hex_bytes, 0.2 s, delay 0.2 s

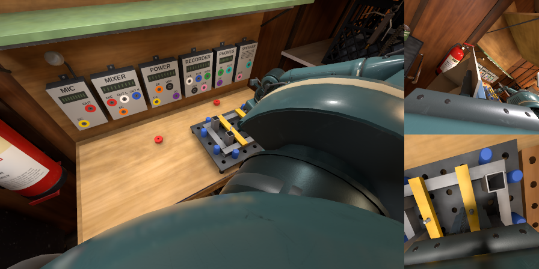R 207 464 499, -9 98 18, 88 0 48, 25. L -554 142 -309, -6 1 100, 87 -48 6, 3. Base. Head -49 48. Camera 551, 0 74 67, 100 0 0

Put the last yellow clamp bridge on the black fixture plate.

8008008087FC7FA800A7D800800800800800800FED800800800800800
